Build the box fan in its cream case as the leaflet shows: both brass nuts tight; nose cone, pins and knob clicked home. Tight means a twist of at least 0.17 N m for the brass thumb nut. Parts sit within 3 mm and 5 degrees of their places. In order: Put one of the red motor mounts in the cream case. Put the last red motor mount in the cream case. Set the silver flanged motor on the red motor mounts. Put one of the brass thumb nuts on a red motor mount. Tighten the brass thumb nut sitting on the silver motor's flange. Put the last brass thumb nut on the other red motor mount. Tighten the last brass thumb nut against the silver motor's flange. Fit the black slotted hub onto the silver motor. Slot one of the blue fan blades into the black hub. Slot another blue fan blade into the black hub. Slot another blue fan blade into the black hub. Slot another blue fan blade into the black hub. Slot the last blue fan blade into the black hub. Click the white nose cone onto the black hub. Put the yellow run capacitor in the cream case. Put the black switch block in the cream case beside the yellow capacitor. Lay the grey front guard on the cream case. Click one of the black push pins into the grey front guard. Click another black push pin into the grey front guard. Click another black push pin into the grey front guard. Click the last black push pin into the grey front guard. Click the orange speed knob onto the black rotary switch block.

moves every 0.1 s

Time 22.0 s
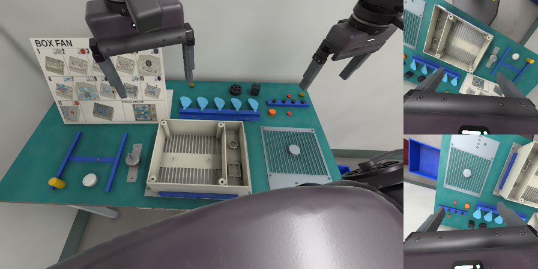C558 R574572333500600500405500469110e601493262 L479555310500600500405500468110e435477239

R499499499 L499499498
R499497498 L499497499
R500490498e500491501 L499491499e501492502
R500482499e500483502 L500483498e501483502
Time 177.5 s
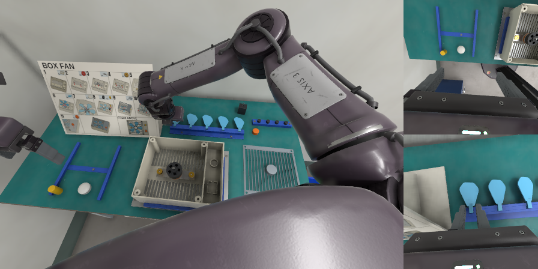C558 R470649363504591541599500490020e528544325 L404591291501600501599500488110e379513222

hold
R501507499
R500514498
R500514498
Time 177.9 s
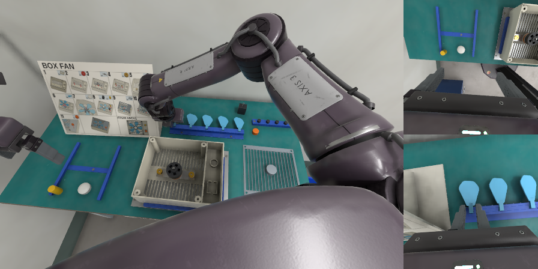C558 R470652363504591541599500490020e527547325 L404591291501600501599500488110e379513222

R501510499
R502506500
R502503500
R501501499
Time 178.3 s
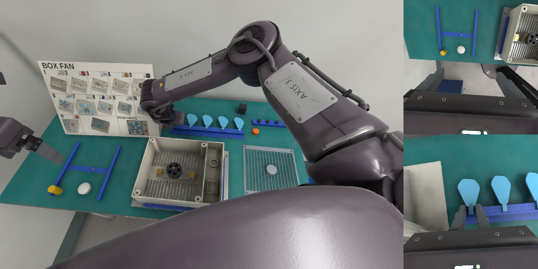C558 R470655363504591541599500490020e527549324 L404591291501600501599500488110e379513222

hold
hold
R501499499500500500480
hold
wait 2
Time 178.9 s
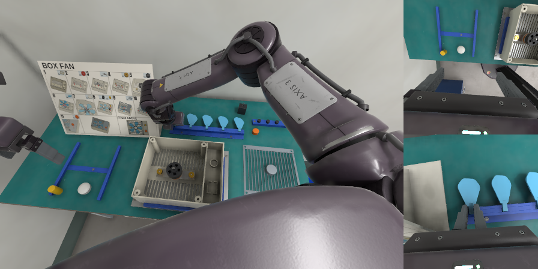C558 R470655363505591541599500490009e527549324 L404591291501600501599500488110e379513222

hold
hold
R501498499
R501488499
R502479499
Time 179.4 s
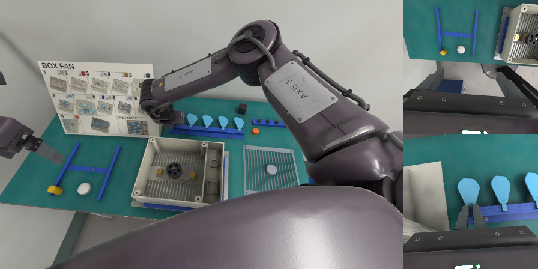C558 R470654362505591541599500490009e527548324 L404591291501600501599500488110e379513222

R509482499
R516490499
R513496499
R508497499
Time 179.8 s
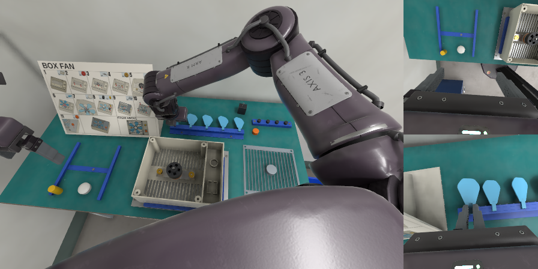C558 R474648362504591541599500490009e532544326 L404591291501600501599500488110e379513222

R504488499
R502476499
R501463495501501500500
R503457488501502500500e505474497
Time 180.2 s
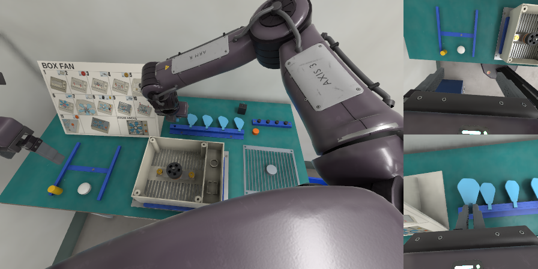C558 R474639361504591542599500489009e535538326 L404591291501600501599499488110e379513221

R504462475501505500500
R503472462501507500500e492479493
R503484454502508499500e481475488
R504495450502508499500e471478484
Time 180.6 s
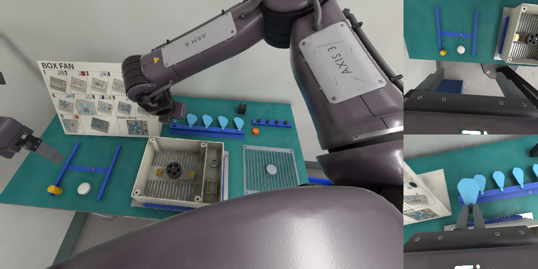C558 R475626347508590543598501480009e532526323 L404590291500600501599500488110e379513222

R504499448503509499500e468480481
R504499448502509499500e464479476
R506500449502509499500e463480472
R506502451502509499500e465488473
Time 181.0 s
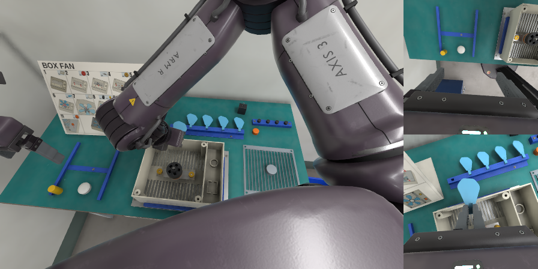C558 R477626327514588545595500469009e518517313 L404590292501600501599500488110e379513222

R505512458501507499500e469503480
R503521469501505499500
R502523483
R501519495500501500500
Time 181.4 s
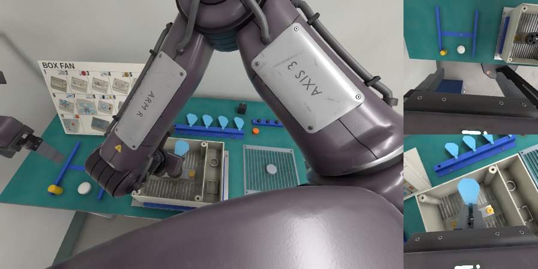C558 R478633311520586546592500460009e506520307 L405590292501600501599500488110e380512223

R501512499
R501506499
hold
hold
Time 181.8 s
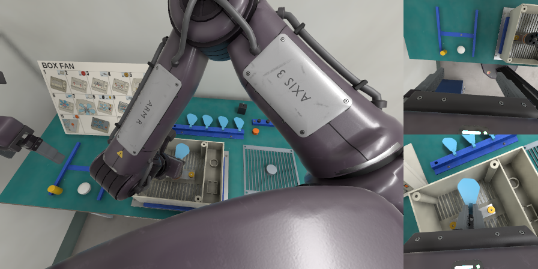C558 R478637310520587546592500460009e505523307 L405590292501600501599500488110e379512222

hold
hold
hold
R502501500499500501500
R502502500
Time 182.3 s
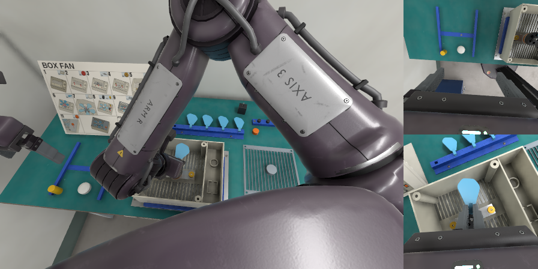C558 R478637311520587545592500460009e505523307 L405590292501600501599500488110e379512222

R501503500
R501504500
R501505499
R501505499
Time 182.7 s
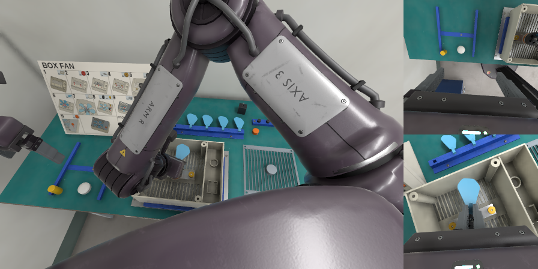C558 R478639311520587545592500460009e505525307 L405590292501600501599500488110e379512222

R501505499
R501505499
R501505500
R501505500e501508504
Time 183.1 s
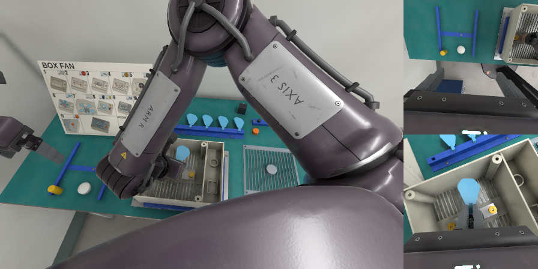C558 R478642311520587545592500460009e504526307 L405590292501600501599500488110e379512222

R501504499e501508504
hold
hold
hold
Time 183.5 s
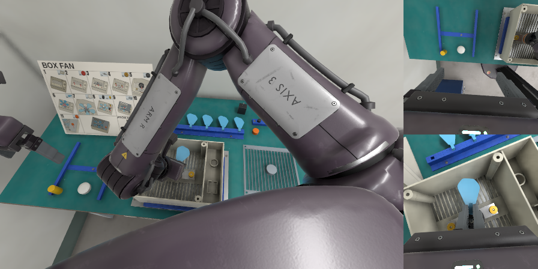C558 R478643311520587545592500460009e504528308 L405590292501600501599500488110e379512222

R502500500500500500510
R502500500500500500506
hold
hold
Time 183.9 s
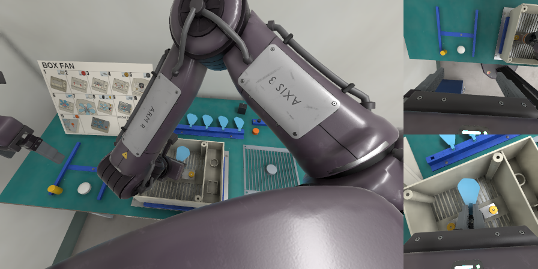C558 R478643311520587545592500460011e504528308 L405590292501600501599500488110e379512222

hold
R501499499
R501493499
R501481500
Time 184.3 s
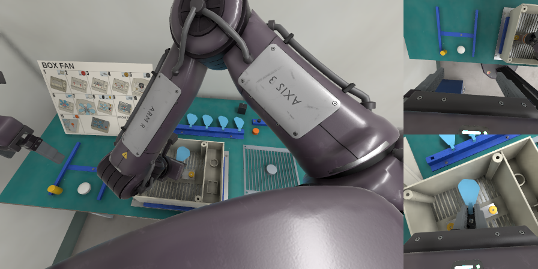C558 R478642311520587545592500460015e505527308 L405590292501600501599500488110e379512222

R503473508496499502500
R505472522489496505500
R508479536483493506503
R510491545480492507500
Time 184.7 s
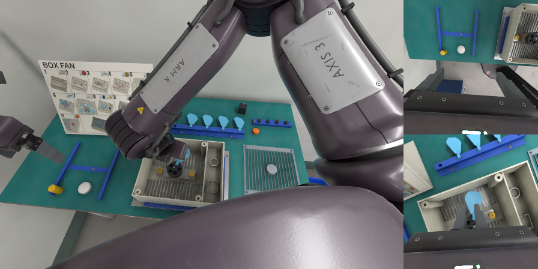C558 R480631320513594532594499465015e524518317 L405590292501600501599499488110e380512223

R510499548478491508500e561501520
R509500547477490507500e549512516
R509500547477491506505e533523514
R511503546477491505500e513531512
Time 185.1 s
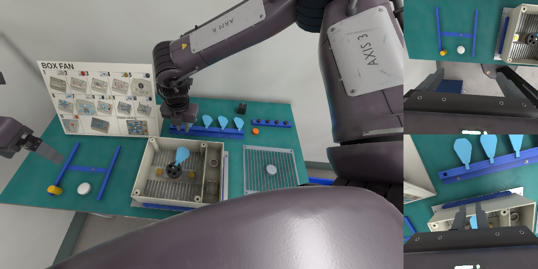C558 R483631341500600499598500478020e545523324 L404590292501600501599500488110e379513222

R511510543478491504500e493536510
R510521535482493503500e472539506
R507528526487495502500e463539501
R503530515492497502500e468539498
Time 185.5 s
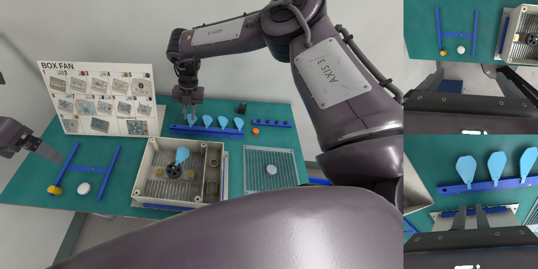C558 R487640357497595470599499489020e537539326 L404590291500600501599500488110e379513221

R502527507497498501500e477535496
R502519502e486525496
R502510500
R502504499500500500500
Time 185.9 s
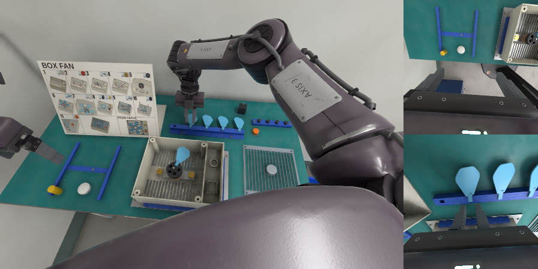C558 R488649359497594467600500491020e532549326 L404590291501600501599500488110e379513221

hold
hold
hold
hold
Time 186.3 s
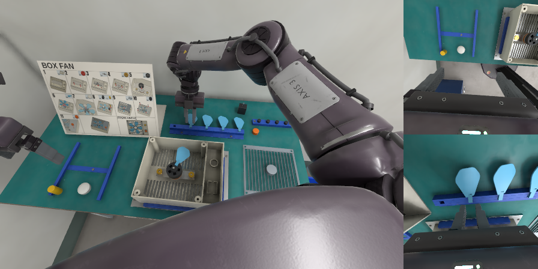C558 R487649360497594467600500491020e531549326 L404590291501600501599499488110e379513221

R502499498
hold
R502499497
hold
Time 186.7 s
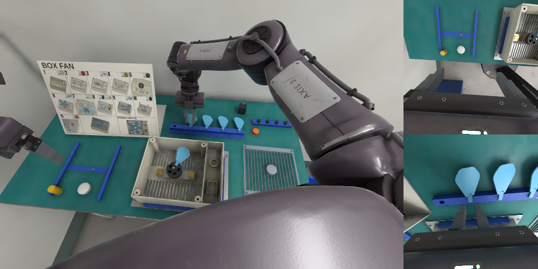C558 R487649359497594467600500491020e532549326 L404590291501600501599500488110e379513221

hold
hold
R502507498500501500500
R501514498
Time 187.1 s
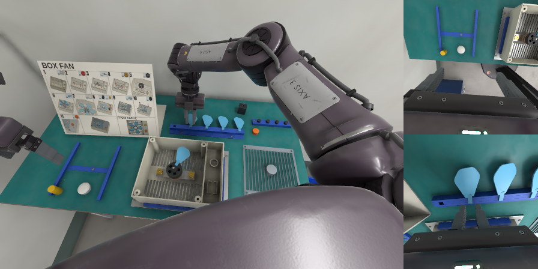C558 R488651359497594467599500490020e532550326 L404590291501600501599500488110e379513222

R501515497
R501511498
R501507499
R501503499501500501480
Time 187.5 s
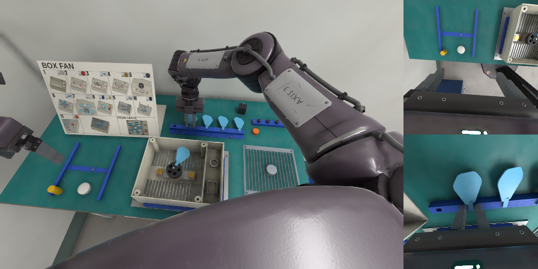C558 R487656359497594467600500490020e530554325 L404590291501600501599500488110e379513221

hold
hold
hold
hold
hold
